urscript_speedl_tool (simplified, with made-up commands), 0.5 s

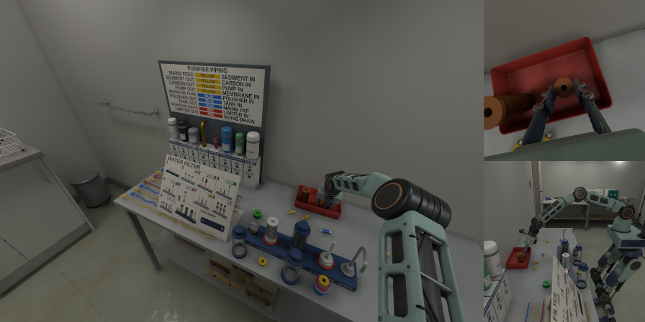R 429 709 663, 19 90 38, 90 0 -44, 41. Base. Camera 740, 0 55 84, 100 0 0

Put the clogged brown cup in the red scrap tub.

speedl(in_tool([0.002, -0.001, -0.001, 0.00, 0.00, 0.00]), a=5)
rq_move(203)
set_base([0.000, 0.000, 0.000])
